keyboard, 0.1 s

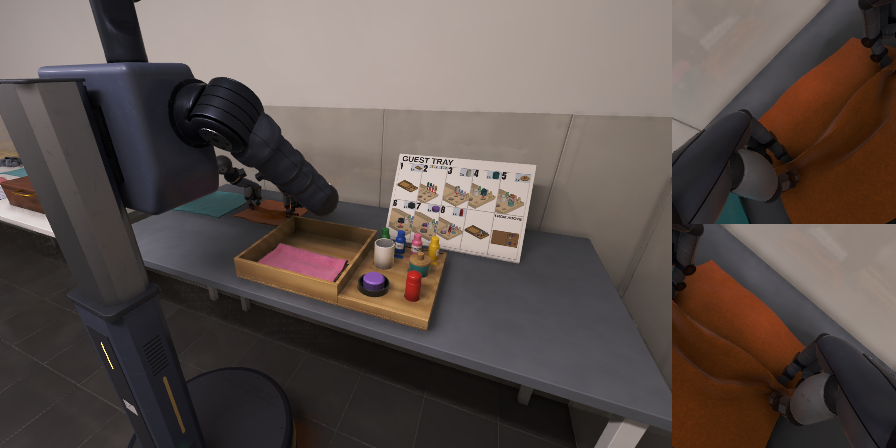R -189 516 1174, -8 100 2, 30 0 96, 1, tips 16 35 124, 16 59 125, 6 44 69, -10 41 61, -21 40 55. L -353 516 1260, 5 100 -8, -66 -3 -75, 0, tips 15 -34 124, 16 -54 125, 6 -44 71, -10 -40 63, -21 -39 57. Base. Camera 534, -1 43 90, 100 2 0

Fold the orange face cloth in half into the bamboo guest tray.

R> x1 ring 0 0 1 L> r1 thumb 0 1 1 index 0 -2 1
